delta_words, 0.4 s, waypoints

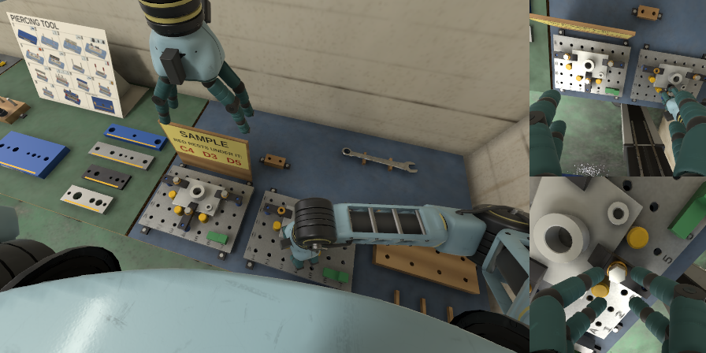R 84 574 110, 0 100 0, 30 0 -95, 25, tips 18 -21 131, 19 21 131, -19 20 131, -19 -20 131. L -95 256 261, 0 100 0, 99 0 -15, 112, tips 19 66 131, 19 -66 131, -19 -66 131, -19 66 131. Base. Camera 652, 0 87 49, 100 0 0

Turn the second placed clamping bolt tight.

R right 12 near 11 ccw 56 close 1t500499500i500500500m500500500r500500500 L right 0 tipaway 0 B500500500
